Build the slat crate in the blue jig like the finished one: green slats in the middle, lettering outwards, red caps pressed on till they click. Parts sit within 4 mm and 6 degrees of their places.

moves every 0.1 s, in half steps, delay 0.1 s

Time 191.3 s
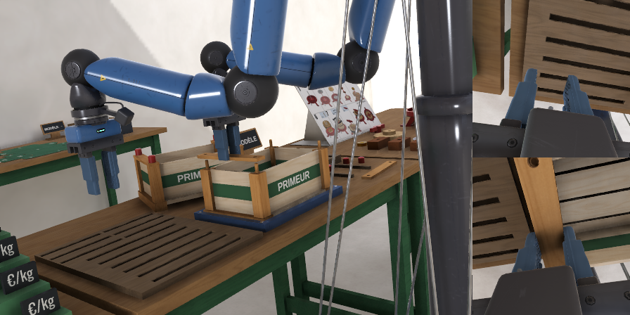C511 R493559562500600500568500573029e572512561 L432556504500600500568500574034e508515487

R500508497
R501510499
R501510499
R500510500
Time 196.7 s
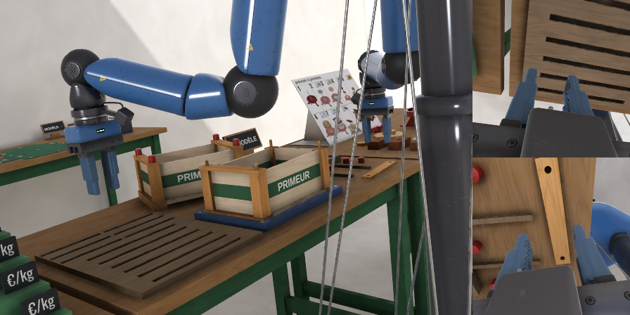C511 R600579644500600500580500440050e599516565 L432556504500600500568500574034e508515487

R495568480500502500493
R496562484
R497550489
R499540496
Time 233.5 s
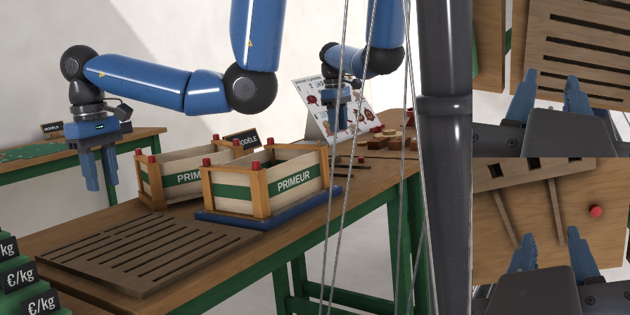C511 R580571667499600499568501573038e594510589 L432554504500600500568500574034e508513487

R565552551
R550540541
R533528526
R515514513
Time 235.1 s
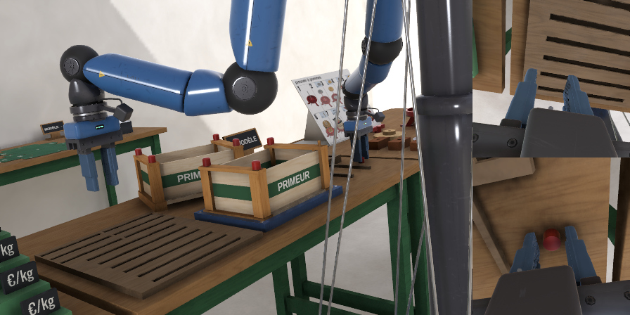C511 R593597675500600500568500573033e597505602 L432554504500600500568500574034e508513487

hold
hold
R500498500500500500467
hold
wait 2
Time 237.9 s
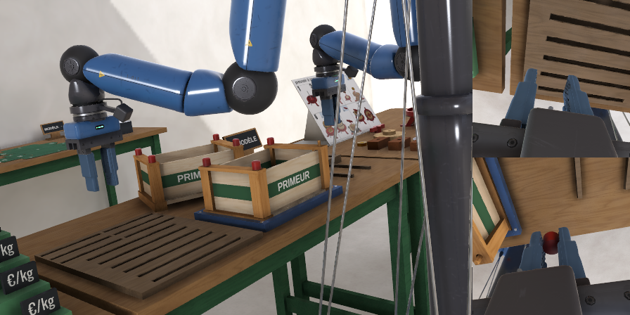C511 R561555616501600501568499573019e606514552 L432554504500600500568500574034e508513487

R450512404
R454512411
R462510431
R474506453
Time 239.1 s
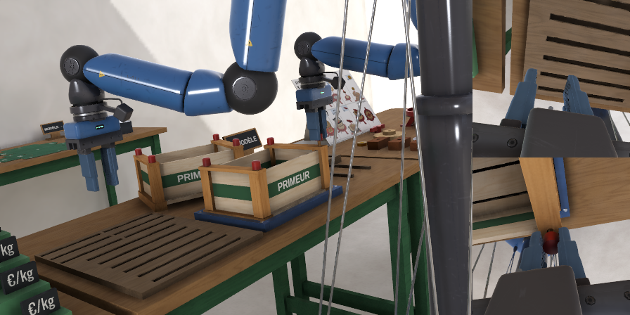C511 R550560594501600500568500573019e615513550 L432554504500600500568500574034e508513487

R500514500
R500514500
R500514500
R500514500
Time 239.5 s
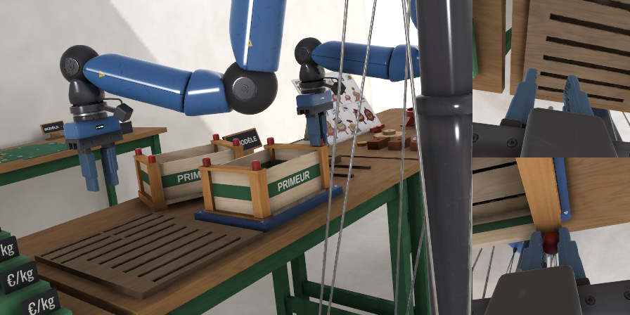C511 R550563594500600500568500573019e616513550 L432554504500600500568500574034e508513487

R500520500
R500522500
R500524500
hold
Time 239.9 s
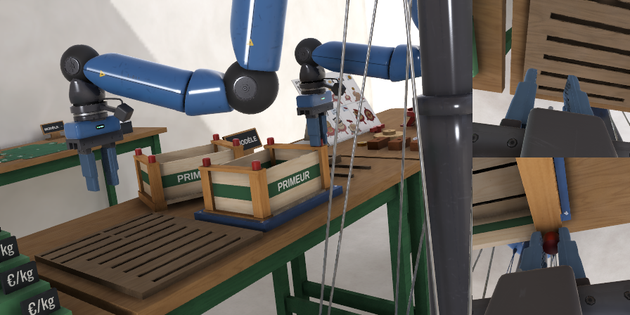C511 R550563594500600501568499573019e615513550 L432554503500600500568500574034e508513487

hold
R501512499
R501502499499500501519
R501500501
R500500500
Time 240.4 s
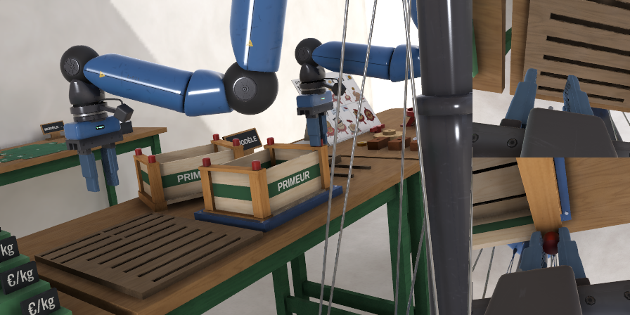C511 R550563594500600500568500573019e616513550 L432554504500600500568500574034e508513487

hold
hold
hold
R501496501500500500540
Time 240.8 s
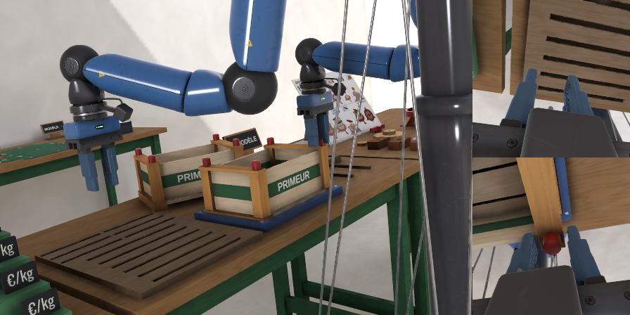C511 R550563594500600500568500573038e616513550 L432554504500600500568500574034e508513487

R500478503500500500540
R504462510500500500540
R516464540500500500527
R529474571
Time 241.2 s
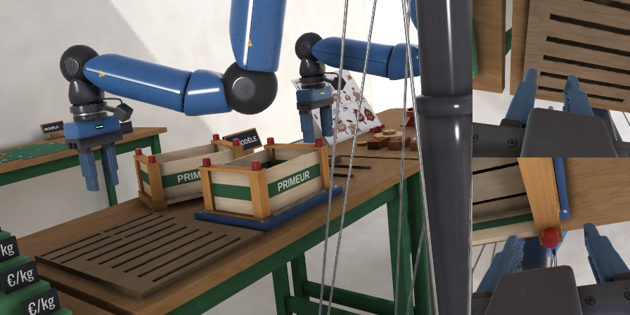C511 R551558596499600500568500574088e614513550 L432554504500600500568500574034e508513487

R536478587
R537482594
R539490596
R539498596
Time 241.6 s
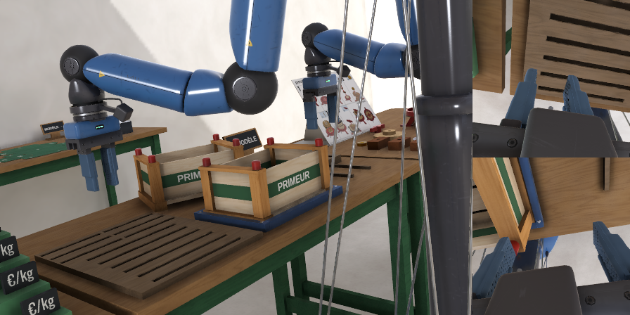C511 R558553616499600500568501573093e603515555 L432554504500600500568500574034e508513487

R539502596
R539504596
R539506596
R539506596
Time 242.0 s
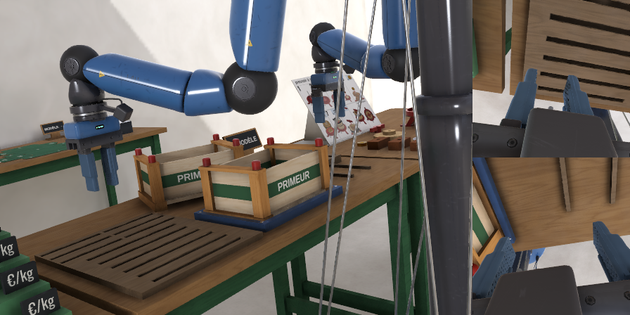C511 R567554637499600499568501573093e597515568 L432554504500600500568500574034e508513487

R537506591
R533506581
R525504561
R517502541
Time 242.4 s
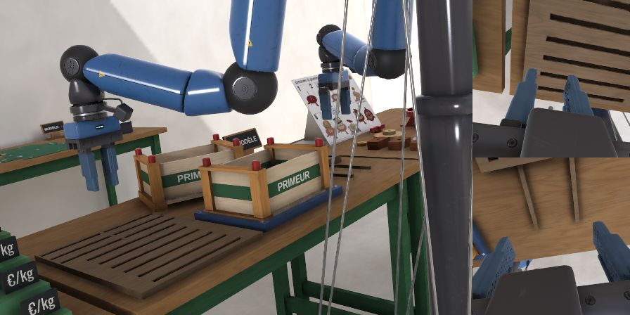C511 R575555656499600499568501573093e594512581 L432554504500600500568500574034e508513487

R508502520501500499500
hold
hold
hold
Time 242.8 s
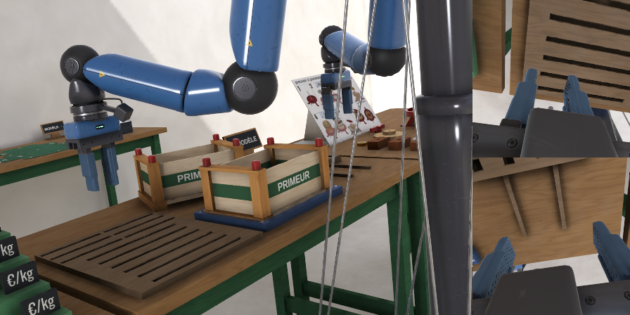C511 R576555660500600500568500574093e594512583 L432554504500600500568500574034e508513487

hold
hold
hold
hold
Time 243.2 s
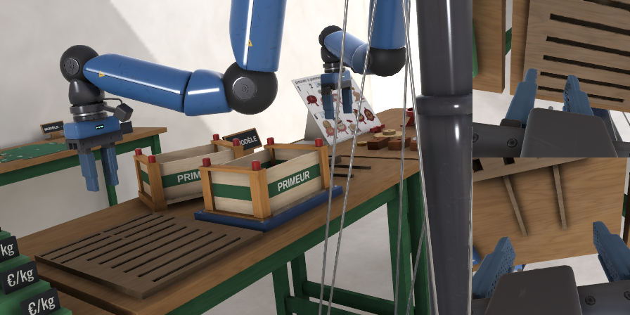C511 R576555660500600500568500573093e594512583 L432554504500600500568500574034e508513487

hold
hold
hold
hold
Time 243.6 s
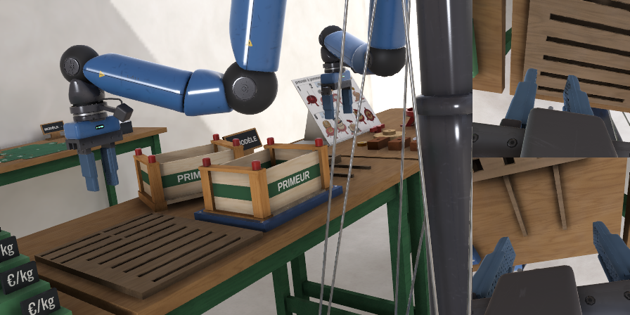C511 R576555659500600500568500573093e594512583 L432554504500600500568500574034e508513487

done
